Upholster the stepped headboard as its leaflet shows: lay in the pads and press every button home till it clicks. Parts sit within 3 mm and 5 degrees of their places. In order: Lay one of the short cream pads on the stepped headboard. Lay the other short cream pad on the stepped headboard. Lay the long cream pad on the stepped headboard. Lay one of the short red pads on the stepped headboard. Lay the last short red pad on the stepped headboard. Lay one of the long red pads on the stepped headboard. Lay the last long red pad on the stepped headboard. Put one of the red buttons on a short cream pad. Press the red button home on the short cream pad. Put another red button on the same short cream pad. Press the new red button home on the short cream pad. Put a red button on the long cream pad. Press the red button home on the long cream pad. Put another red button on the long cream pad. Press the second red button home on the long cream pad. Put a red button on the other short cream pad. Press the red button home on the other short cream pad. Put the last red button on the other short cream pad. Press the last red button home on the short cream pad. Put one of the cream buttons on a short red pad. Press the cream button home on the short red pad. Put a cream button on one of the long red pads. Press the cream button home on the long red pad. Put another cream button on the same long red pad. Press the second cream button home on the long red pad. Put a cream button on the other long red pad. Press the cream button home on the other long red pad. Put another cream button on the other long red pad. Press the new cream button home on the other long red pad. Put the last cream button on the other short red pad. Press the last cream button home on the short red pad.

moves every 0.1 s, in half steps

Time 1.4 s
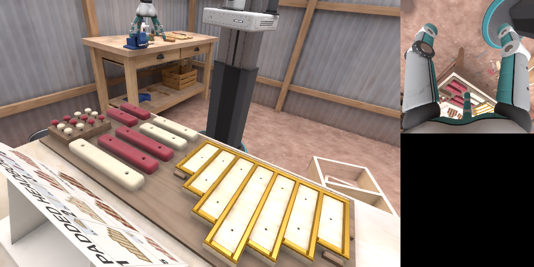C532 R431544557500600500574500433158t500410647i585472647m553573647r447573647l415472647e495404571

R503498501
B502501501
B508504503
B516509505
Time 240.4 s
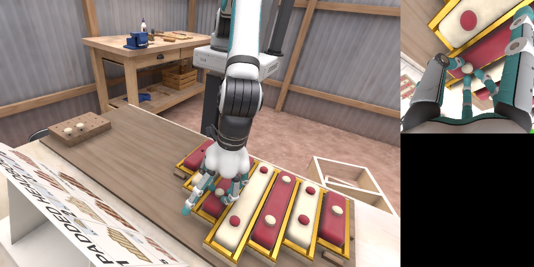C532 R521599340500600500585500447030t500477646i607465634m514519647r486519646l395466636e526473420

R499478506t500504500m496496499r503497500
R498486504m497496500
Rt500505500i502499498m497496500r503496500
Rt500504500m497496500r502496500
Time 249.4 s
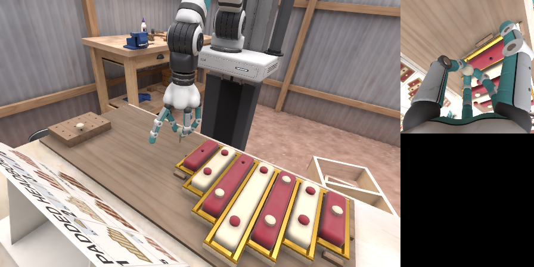C532 R492583381499600500585501447019t500482646i589471645m511515646r490514645l411471645e514445447

R606498487r504494497
R605498486
R606498484
R607498486
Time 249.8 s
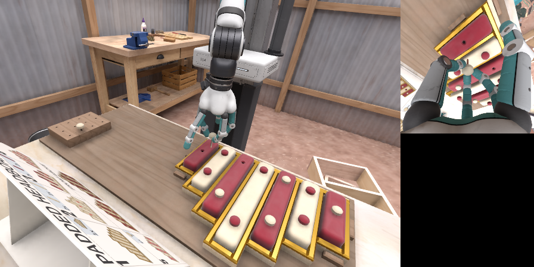C532 R516583378499600500585501447019t500482646i589471645m511515646r490513646l411471645e525444446

R605500486
R596502486
R582504488
R558508491
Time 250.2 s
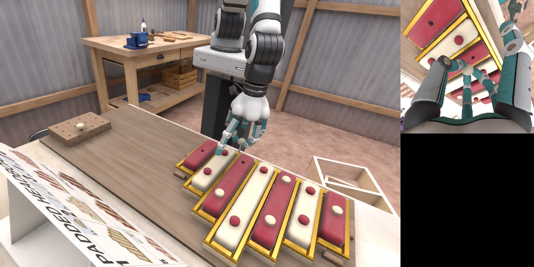C532 R539584374499600500585501447019t500482646i589471645m511515646r490513646l411471645e534446444

R534510497t500506497m497495498r503496497
R514506500t500505497m498496498
hold
Rr503497498
Rt500505498r502497498
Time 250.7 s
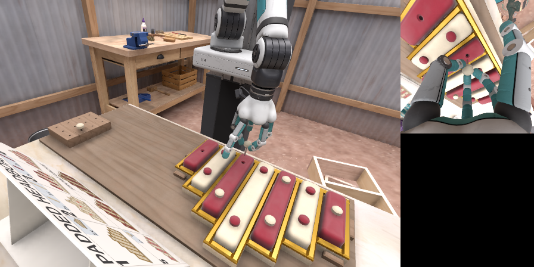C532 R542585374500600500585500447020t500482646i589471645m511515646r490513645l411471645e536447442

R499500503
R500510500
R500522500
R500526500
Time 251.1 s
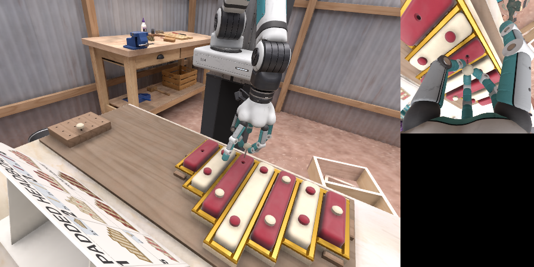C532 R543588373500600500585500447020t500482646i589471645m511515646r490514645l411471645e536448441

R499526503
R499526503
R499526503
R499524503
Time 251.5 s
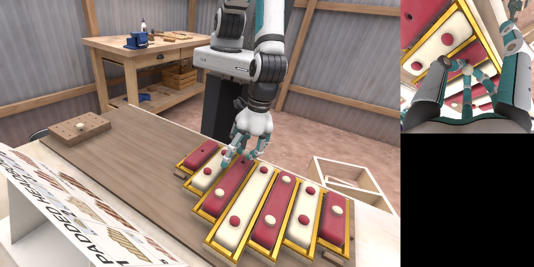C532 R543594374500600500585500447020t500482646i589471645m511515646r490514645l411471645e537452437

R498520501
R499518503
R499514503
R499510503
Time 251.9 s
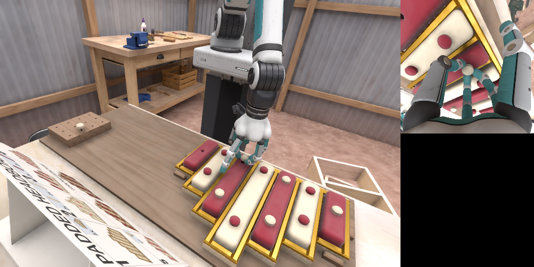C532 R543598373500600500585500447020t500482646i589471645m511515646r490514645l411471645e537454435

R498506501t500504498m498497499r502498499
R498502501t500501499m499499499r501499499
Rt500499500m500501500r500501500
hold
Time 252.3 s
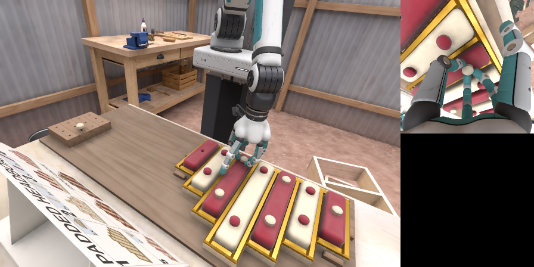C532 R543599373500600500585500447021t500481646i589471645m512515646r490514645l411471645e537455434

Rt500499500m501501500r499501500
Rt500499500r499501500
Rt500497500i502500499m502502500r498502500l498500499
Ri506498497l494498497
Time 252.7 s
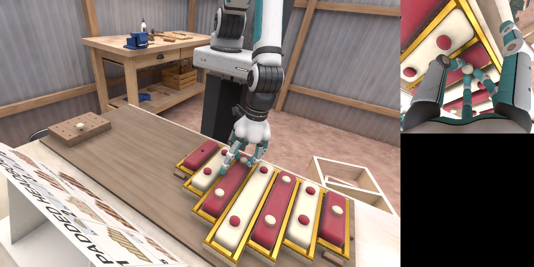C532 R543599373500600500585500447025t500479646i589471645m513517646r489516645l411471645e537455434

Ri514495492m501502500r498502501l487496492
Ri514495492r498502501l487496492
Ri512496492m500501500l487496491
R499488503i510497492l490497492
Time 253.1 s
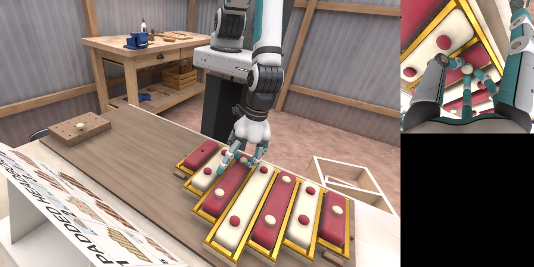C532 R543599373500600500585500447029t500477646i604466636m514518646r487518646l397466637e537455434

R498478504t500501500i509497493m499499500r501500500l491497492
R498480504t500505500m497496500r503497500
R498488504
Rt500505500m497496500r502496500
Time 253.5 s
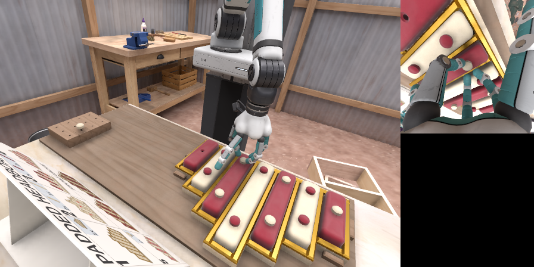C532 R542596374500600500585500447023t500481646i613463629m512516647r489516646l388464629e537452436

Rt500505500m497496500r502496500
R498500501r502496500
R498504501t500503499i499501501m498497499r502498499
R499508503t500501500i500501500m499499500r501500500
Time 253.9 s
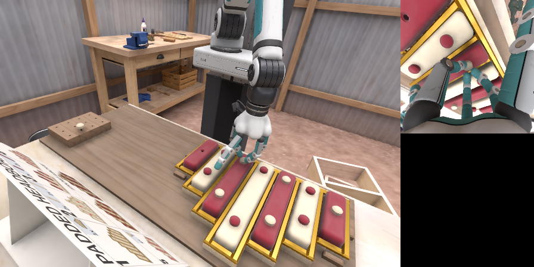C532 R542596374500600500585500447014t500486646i613463629m509512647r491512646l388464629e536453436

R499510503t500501499m499499499r501499499
R500510500t500504498i498500502m497497498r502497498l501500501
R498512501t500501500i500499500m499500500r499500500l499500500
R499514503t500503499i498500501m498498499r502498499l500500501
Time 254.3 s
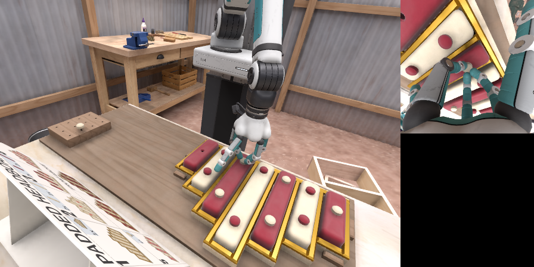C532 R542598374500600500585500447012t500487646i612463630m508511646r491511645l387463629e537454435

R499514503t500504498i497501502m498497499l504501504
R499514503i496501503l506502505
Ri499501501l505502504
Ri501500499r502498499l505502504
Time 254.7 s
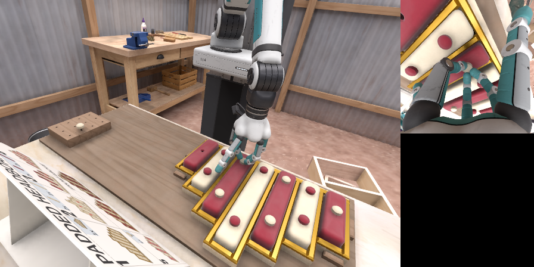C532 R542598374500600500585500447011t500487645i605466636m508511646r491511645l392465634e537454434

Ri502500499l506502505
R498510504
R495492503
R487472506t500503499m498498499l501500500
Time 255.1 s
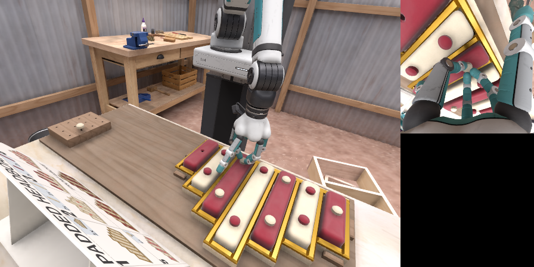C532 R542597374500600500585500447011t500488645i606466635m508511646r492511645l398467638e537453435

R454462513t500499500i499500501m499499499r500499500l499500499
R419462521t500494502i502499498m502504501r497503501l494498496
R401476523t500491502i504498496m505507501r495507501l492497494
R396490523t500491501m505508501r495508501l492497494
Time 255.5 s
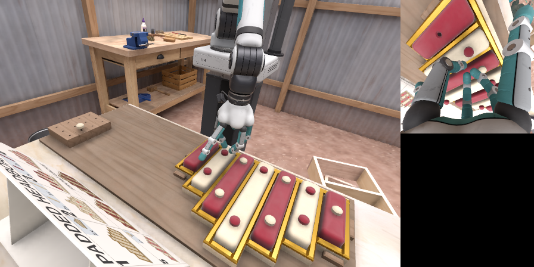C532 R530591377500600500585500447013t500485646i606466635m508511646r491511645l395466636e529448441

R395498524i507498494l495498495
R395500524
R394500527m501501500l497499497
R394498527l498499498
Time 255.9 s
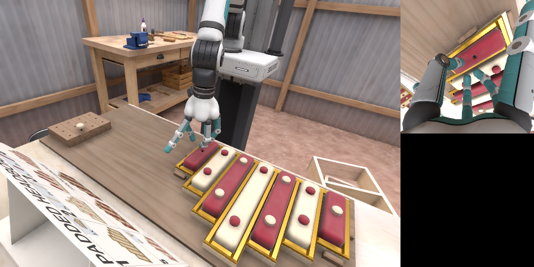C532 R504591382501600500585499447028t500478646i612464630m513518646r487518646l391464633e518447443

R395498524
R395500524l496499496
R395500524
R396500526
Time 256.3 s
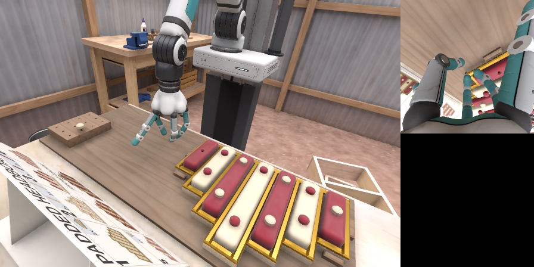C532 R480591388501600500585499447028t500478646i613464629m513518646r487518646l391464632e507449446

R396500526l497499498
R396498526
R395498524l497499497
R395500524
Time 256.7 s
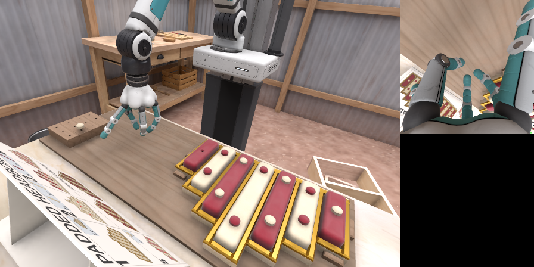C532 R460590392501600500585499447028t500478646i613464629m513518646r487518646l389464631e496452448

R393500526
R394498527
R396500526
R395500524
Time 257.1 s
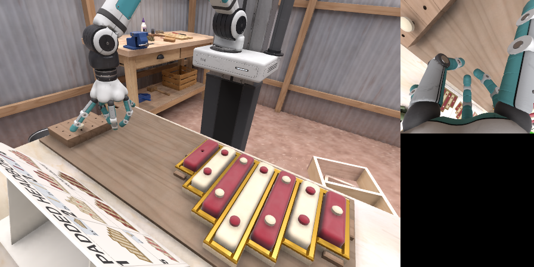C532 R433591398501600500585499447028t500478646i613464629m513518646r487518646l387463629e484458451

R395500524
R397500525
R406502524
R420504520
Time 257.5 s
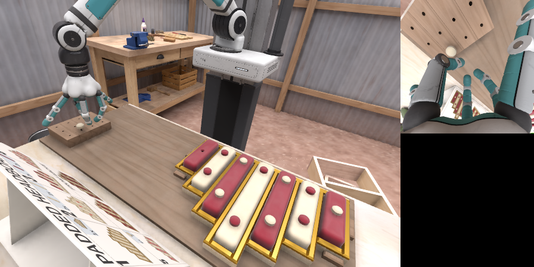C532 R411591403501600500585499447028t500478646i613464629m513518646r487518646l387463629e474466453

R443508515
R466510510
R484506505
R494500502
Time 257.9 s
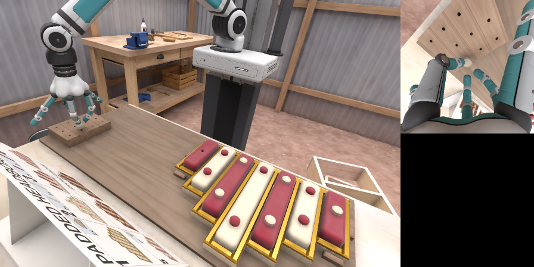C532 R402593405500600500585500447028t500478646i613464629m513518646r487518646l387463629e469471453

hold
hold
R499514503
R499528503
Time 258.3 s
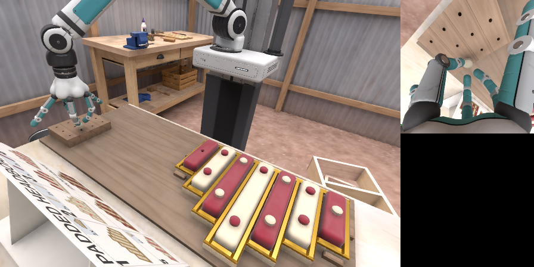C532 R402595405500600500585500447028t500478646i613464629m513518646r487518646l387463629e469472453

R499530503
R499524503
R501518502
R500510500
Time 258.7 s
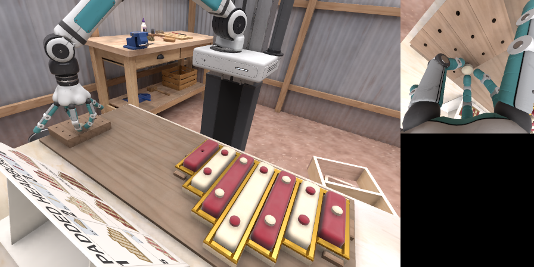C532 R402600405500600500585500447028t500478646i613464629m513518646r487518646l387463629e467475452

R498504501
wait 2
Rt500501500m499499500r500499500
Rt500504500m498496500r502497500
hold
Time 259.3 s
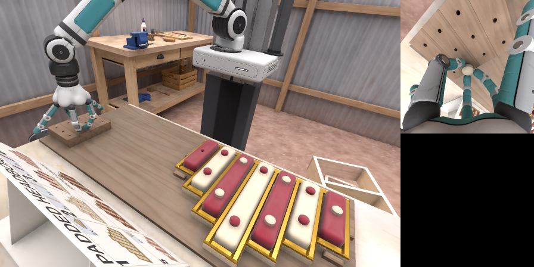C532 R402600405500600500585500447026t500479646i613464629m512517646r487518646l387463629e467475452

Rm498497500r503497500
Rt500502499m499498499r501499499l501500501
Rt500505497i497501503m497496497r502497498l505502504
Rt500504497i494502505r501498498l506502505
